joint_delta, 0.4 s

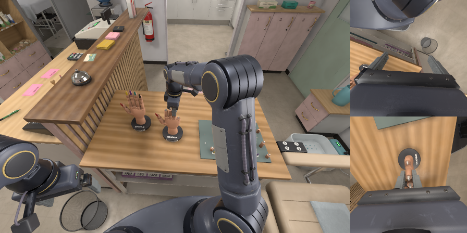R joints -29 40 -28 83 -2 62 -58, 528 -155 191, 0 0 -100, -91 42 0, 18. L joints -32 -22 -6 128 -20 84 31, 221 214 291, 0 0 -100, 0 100 0, 110. Torso joints 547. Camera 46 -20 738, 63 -18 -76, -27 -96 0

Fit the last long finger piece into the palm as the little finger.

R500500500502500498500511 L500499501500500501500500
